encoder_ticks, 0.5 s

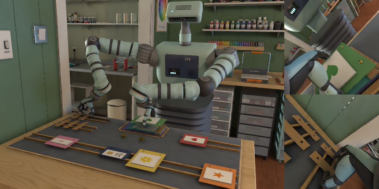R joints 94 88 -124 122 -154 95 -54, 370 -462 812, 0 -4 -100, 2 -100 4, 25, tips 14 13 90, 13 66 92, 5 36 62. L joints 81 7 -67 63 148 -124 -64, 381 -82 835, -4 -1 -100, 100 1 -4, 81, tips 12 21 97, 18 -100 98, 4 -100 100. Torso joints 211. Base. Camera 1476 342 1267, -89 -38 -24, -39 92 2
3121,3051,639,3439,295,3125,1434,25,14,13,90,13,66,92,5,36,62,2971,2127,1281,2768,3734,641,1320,81,12,21,97,18,-100,98,4,-100,100,211,0,0,2048

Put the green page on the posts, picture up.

3121,3051,639,3439,295,3125,1434,25,13,13,91,14,66,91,5,36,62,2967,2123,1281,2761,3727,641,1313,81,13,20,98,18,-97,99,3,-97,101,211,0,0,2048
